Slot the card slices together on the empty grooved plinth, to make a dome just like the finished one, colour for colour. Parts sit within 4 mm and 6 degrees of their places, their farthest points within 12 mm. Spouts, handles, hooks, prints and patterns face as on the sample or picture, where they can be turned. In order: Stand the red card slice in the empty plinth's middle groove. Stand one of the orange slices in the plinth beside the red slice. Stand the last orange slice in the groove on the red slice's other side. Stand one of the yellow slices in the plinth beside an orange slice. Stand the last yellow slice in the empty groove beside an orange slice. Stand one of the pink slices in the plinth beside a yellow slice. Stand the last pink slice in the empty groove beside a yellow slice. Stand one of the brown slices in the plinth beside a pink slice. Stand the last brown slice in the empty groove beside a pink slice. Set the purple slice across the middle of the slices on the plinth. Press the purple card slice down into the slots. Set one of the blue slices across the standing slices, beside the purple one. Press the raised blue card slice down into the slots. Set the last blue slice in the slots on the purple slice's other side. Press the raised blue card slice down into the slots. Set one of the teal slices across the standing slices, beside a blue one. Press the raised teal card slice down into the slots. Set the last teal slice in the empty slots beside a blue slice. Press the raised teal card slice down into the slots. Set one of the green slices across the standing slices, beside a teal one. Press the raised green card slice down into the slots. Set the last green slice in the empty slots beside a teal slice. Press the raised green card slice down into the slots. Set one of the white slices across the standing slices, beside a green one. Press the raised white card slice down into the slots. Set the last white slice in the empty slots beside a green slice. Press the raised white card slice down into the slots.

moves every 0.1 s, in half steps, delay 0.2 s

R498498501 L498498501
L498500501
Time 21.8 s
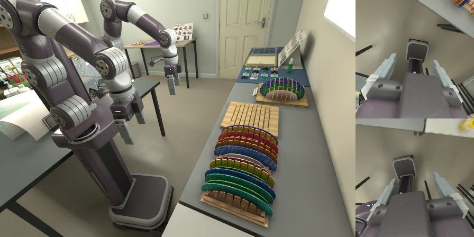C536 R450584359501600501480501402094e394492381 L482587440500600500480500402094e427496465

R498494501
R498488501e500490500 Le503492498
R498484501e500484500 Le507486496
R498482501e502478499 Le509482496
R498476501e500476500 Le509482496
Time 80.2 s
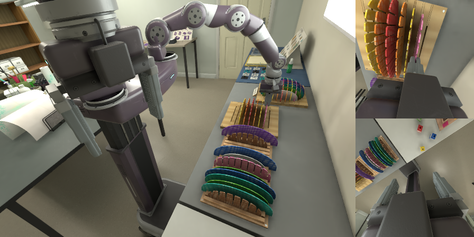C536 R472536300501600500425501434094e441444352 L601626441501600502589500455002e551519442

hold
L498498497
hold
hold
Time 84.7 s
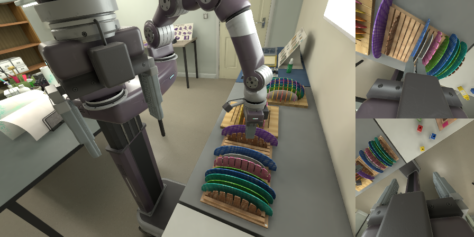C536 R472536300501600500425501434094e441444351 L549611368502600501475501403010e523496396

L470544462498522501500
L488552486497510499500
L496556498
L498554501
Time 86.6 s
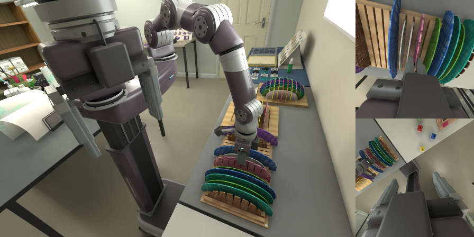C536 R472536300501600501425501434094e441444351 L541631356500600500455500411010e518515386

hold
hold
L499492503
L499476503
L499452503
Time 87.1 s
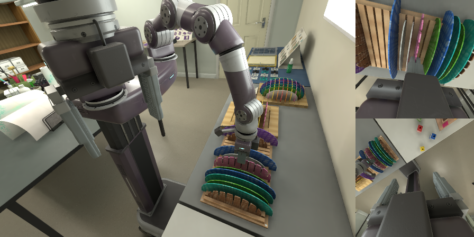C536 R472536300501600501425501434094e441444351 L541631356500600500455500411002e518515386

L498420501
L499398510500496500500
L505394525500490500500
L511406548500480500500
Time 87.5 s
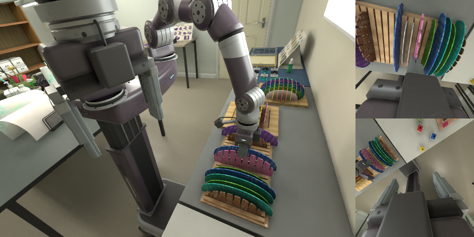C536 R472536300501600501425501434094e441444351 L541619356501600500455500411002e517506387

L519428574501468502500
L526452596501458502500
Re500502500 L530474605503454501500e527458554
L530488610502452499500e530468555
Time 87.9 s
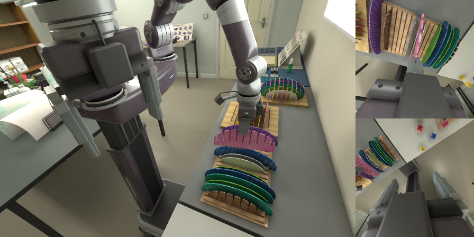C536 R472536300501600501425501434094e441444351 L544601368501600499471499404002e517488396

L529496611502450499500
L528498614502450499500
L527500612502452499500
L530498612502450499500
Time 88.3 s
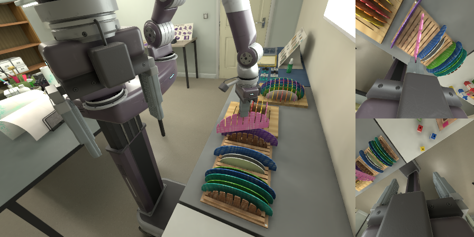C536 R472536300501600501425501434094e441445351 L550599390501600500506500400002e523481408

L530498612502450499500
L530500612502450499500
L530500612502450499500
L530500612503452498500
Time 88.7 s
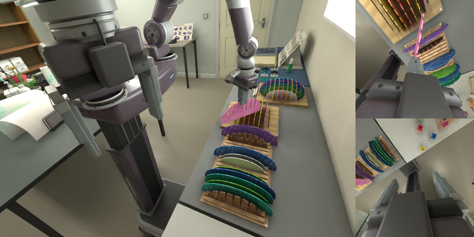C536 R472536300501600501425501434094e441445351 L556599413501600500540500408002e529479422

L530498612503452498500
L529502611502450499500
L527510612502450499500
L527526605502454499500
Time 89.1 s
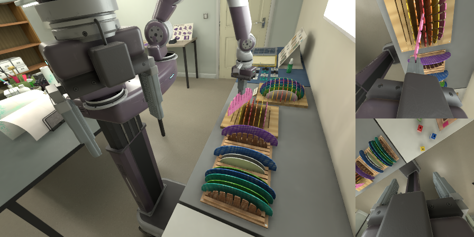C536 R472536300501600501425501434094e441445351 L563599435501600501569500427002e533479436

L522554586502462499500
L517578561502472499500
L508596533
L502594511
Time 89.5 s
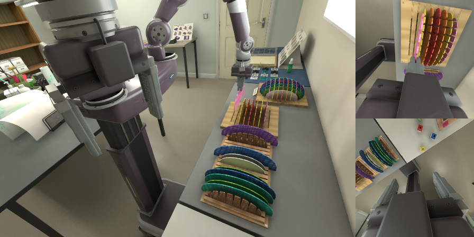C536 R472536300501600501425501434094e441445351 L568608455500600501587500451002e538485450

L498574501
L497546499
L497518499501498497500
L497504499
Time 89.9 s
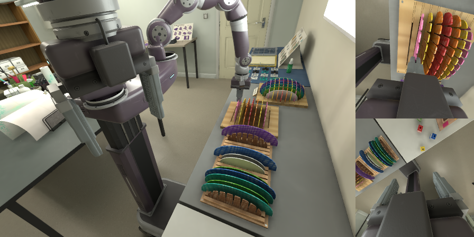C536 R473536300501600500425501434094e441445351 L569625457501600502589500454002e544501453

hold
hold
hold
hold
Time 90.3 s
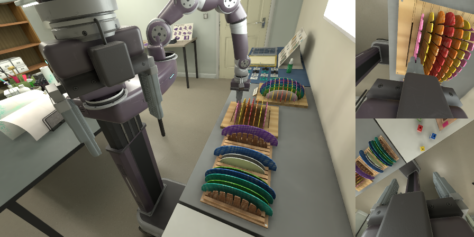C536 R472536300501600500425501434094e441445351 L569626457501600502589500455002e545504453

hold
L497498499
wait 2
L497506499
L496514501
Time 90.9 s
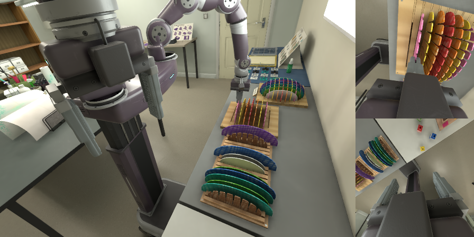C536 R472536300501600500425501434094e441445351 L569627457501600502589500455002e545504453

L494514499
L495508496
L496506498
L497508499
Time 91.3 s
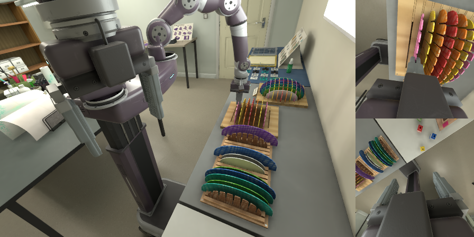C536 R472536300501600500425501434094e441445351 L569629457501600502589500455002e545506453

L498510501
L499512503
L499512503
L498510501
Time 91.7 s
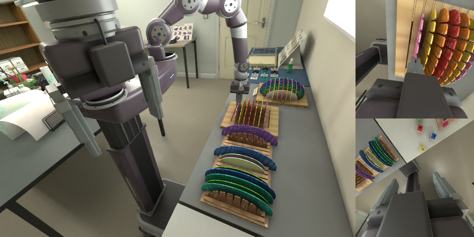C536 R472536300501600500425501434094e441445351 L569631457501600502589500455002e546507453

hold
hold
hold
L497508499502500499510
L496508501502500499508
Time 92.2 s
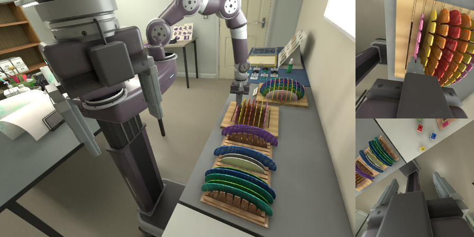C536 R472536300501600500425501434094e441445351 L569632457501600502589500455002e546508454

hold
hold
L498486501
L498472501500500500500
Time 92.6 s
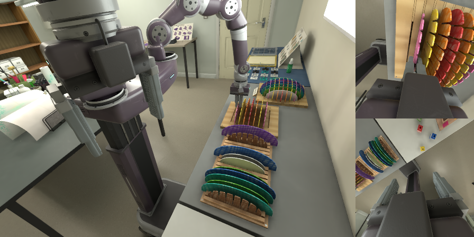C536 R472536300501600500425501434094e441445351 L569633457501600502589500455010e546510453

L499448498500502500500
L498420494500504500500
L493420476500516500500
L490444446501538502500
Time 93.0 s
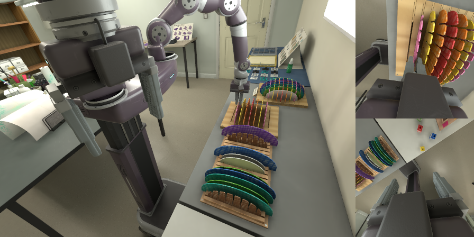C536 R472536300501600500425501434094e441445351 L569627457502600502589500454010e545504453

L486470422499556503500
L487488412499562503500
L486496411499562503500
L485498414498562501500
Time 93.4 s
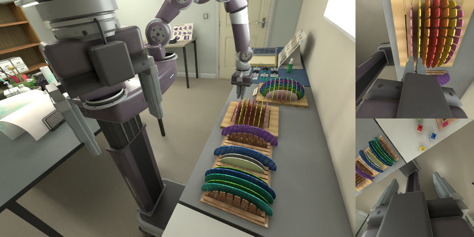C536 R472536300501600500425501434094e441445351 L567615447502600502576500435010e541493446

L485498414498564501500
L484498412498564501500
L484500412498562501500
L485500414498562501500
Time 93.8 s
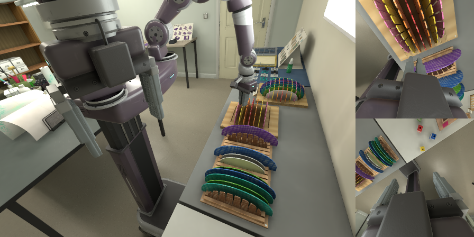C536 R472536300500600500425501434094e441445351 L565615429502600502540501408010e540492433

L487500412498564501500
L487498412498562501500
L486504418498560501500
L486516422498556501500
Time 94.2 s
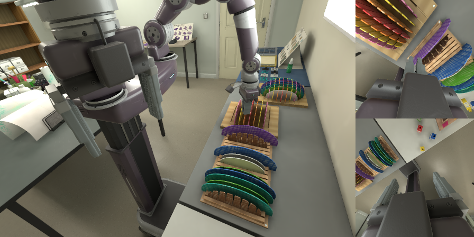C536 R472536300501600500425501434094e441445351 L562615413501600501501501400010e537493420

L490532442499542503500
L494544470498522501500
L498550489
L497552499497502499500
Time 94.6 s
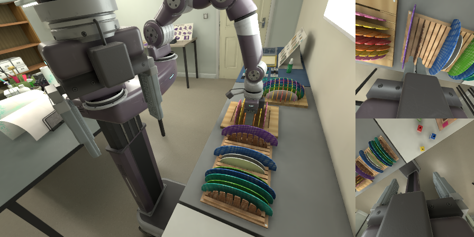C536 R472536300501600500425501434094e441445351 L560618395500600501458501409010e534498410

L498548501
L499542503
L498528501
L498512501
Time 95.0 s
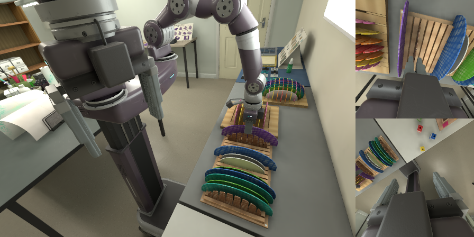C536 R472536300501600500425501434094e441445351 L560629394500600500455500411010e536508408

hold
hold
hold
hold
L498498501500500500490
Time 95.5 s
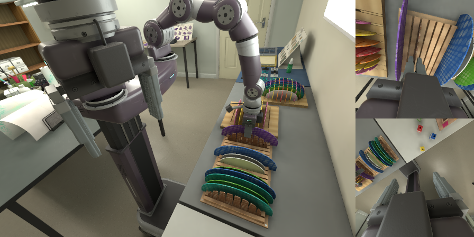C536 R472536300501600501425501434094e441445351 L560633394500600500455500411010e537511408

hold
hold
hold
L498488501500500500500
L498470501
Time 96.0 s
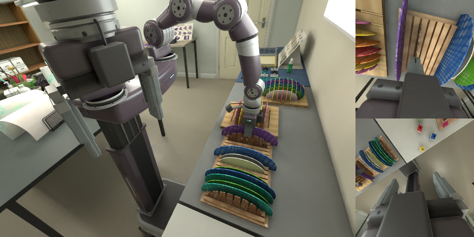C536 R472536300501600501425501434094e441445351 L560633394500600500455500411002e536511407

L498442501
L498412501
L506394508500494500500
L515390519501484502500
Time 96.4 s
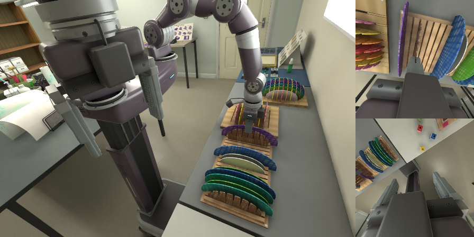C536 R472536300501600501425501434094e441445351 L560625393501600500455500411002e535506408

L532410536501466502500
L551444555501448502500
L565472565502438499500
L569490567502434499500
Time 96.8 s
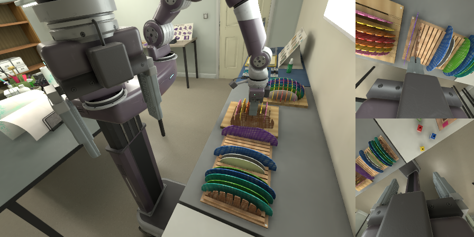C536 R472536300501600501425501434094e441445351 L563606397501600500466500406002e532489414

L570496569502434499500
L567498568501434497500
L566498569501432497500
L566500569501432497500
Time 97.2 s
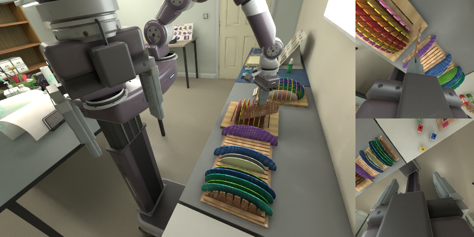C536 R472536300501600501425501434094e441445351 L579602412500600500517500402002e538489423

L566504566503434498500
L568510565503434498500
L566526566501436497500
L562548564501438497500
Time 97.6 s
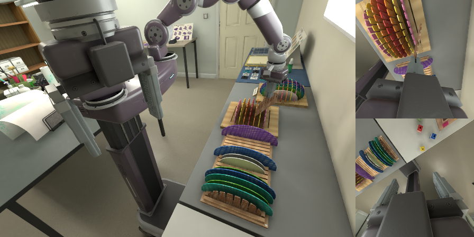C536 R472536300501600501425501434094e441445351 L593603426501600502562501421002e544495432

L551572550501450497500
L530594530501468497500
L512594514501486497500
L502572503
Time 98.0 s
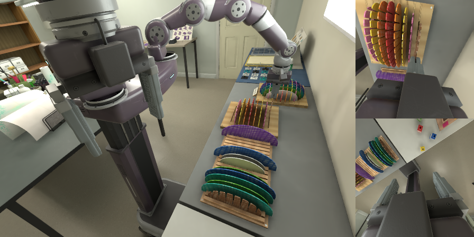C536 R472536300501600500425501434094e441445351 L605612436500600502586501449002e551511440

L500542500501500497500
L497518499501500497500
hold
hold
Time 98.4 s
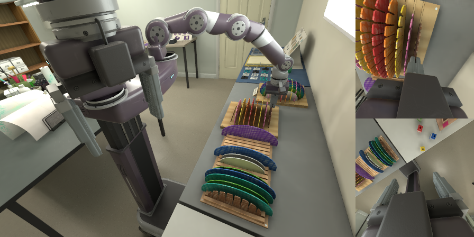C536 R472536300501600500425501434094e441445352 L607628438501600502589500455002e552527441

hold
L497506499
L494514499
L496514498
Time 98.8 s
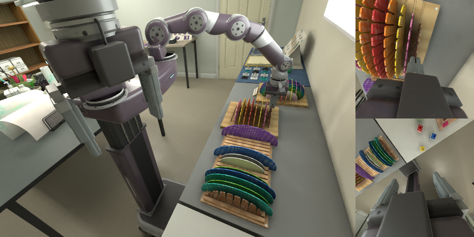C536 R472536300501600500425501434094e441445352 L607628438501600503589500455002e552527440

L496508498
L496506498
L497506499
L498510501
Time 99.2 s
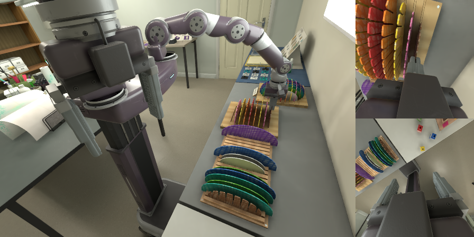C536 R472536300501600500425501434094e441445352 L606631438501600503589500455002e552530440

L499512503
L499512503
L499510503
hold
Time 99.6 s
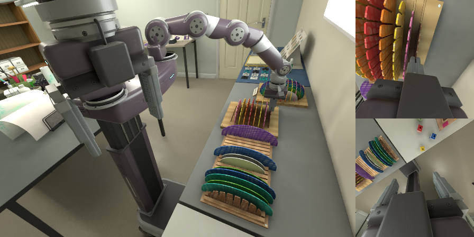C536 R472536300501600500425501434094e441445351 L606633438501600502589500455002e551532440

L497508502
hold
hold
L497506499502500499510
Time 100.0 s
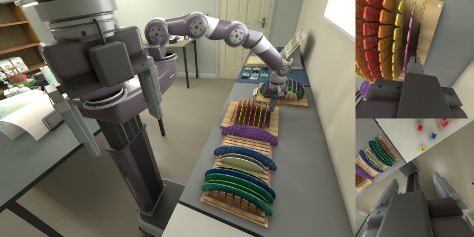C536 R472536300501600500425501434094e441445351 L606633438501600502589500455002e551534441

L497506499502500499508
L498498501
L498478501
L497456499
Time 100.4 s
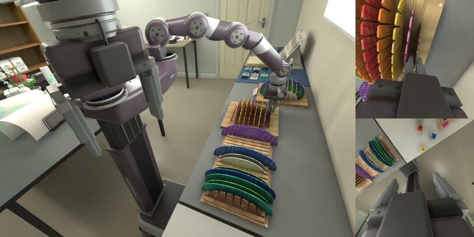C536 R472536300501600500425501434094e441445351 L606635438501600502589500455010e551534440

L492426496500502500500
L487404487500506500500
L470410460500516500500
L450434433501526502500
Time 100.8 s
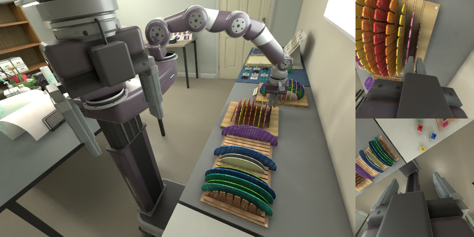C536 R472536300501600500425501434094e441445352 L606624437502600502589499454010e552524440

L436464415499534503500
L432484406499536503500
L431496404499536503500
L429498405499538503500
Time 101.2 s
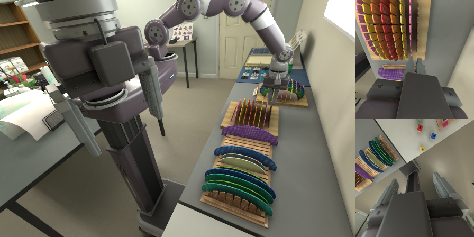C536 R472536300501600500425501434094e441445351 L597612426502600502580499440010e548506433

L430498407499538503500
L429498405499538503500
L429500405498538501500
L429500405498538501500
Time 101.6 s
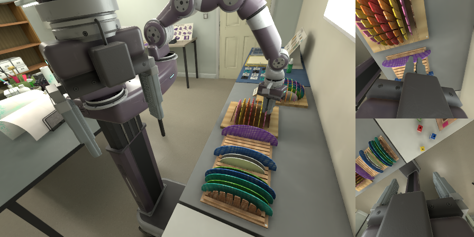C536 R472536300500600500425501434094e441445351 L582612403502600502558501419010e541500420

L431500404498538501500
L432500406499536503500
L430500407499536503500
L430498407498538501500
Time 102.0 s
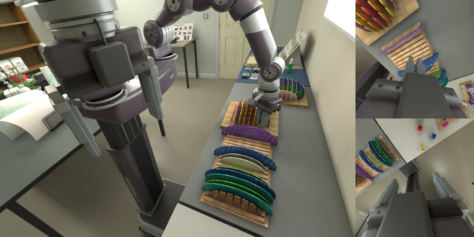C536 R472536300501600500425501434094e441445352 L567612383502600502534501406010e533498407

L429498405498538501500
L431500404498538501500
L431500404498538504500
L429500405498538504500
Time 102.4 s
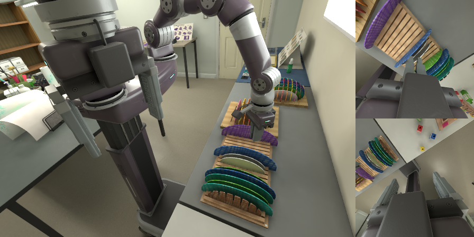C536 R472536300501600500425501434094e441445352 L553612364502600502508501400010e524499395

L430500407498538501500
L430500407498536501500
L429498405498538501500
L433502410498536501500
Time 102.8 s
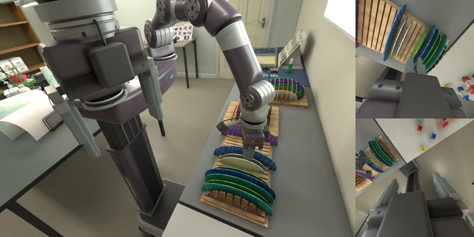C536 R472536300501600501425501434094e441445351 L539612344501600501481501402010e514503384

L441518424498532501500
L457534442498524501500
L475548466498514501500
L491554489
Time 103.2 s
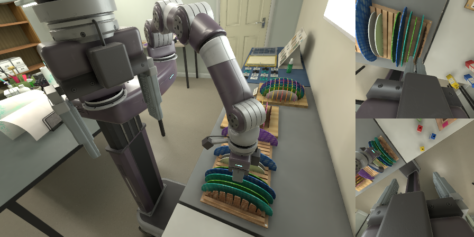C536 R472536300501600501425501434094e441445352 L526615326501600501458501409010e505512376

L498556501
L499554503
L499550503
L498540504
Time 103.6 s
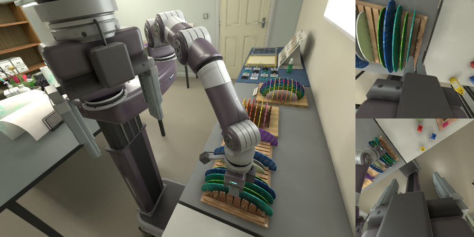C536 R472536300501600501425501434094e441445352 L524624323500600501455501411010e503525374

L498520501
L498506501
hold
hold
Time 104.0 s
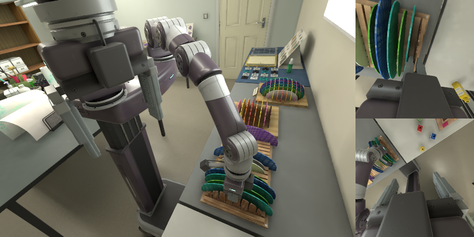C536 R472536300501600501425501434094e441445352 L524633323500600501455501411010e502534374

hold
L499498503
L501498504
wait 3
L498498504500500500490
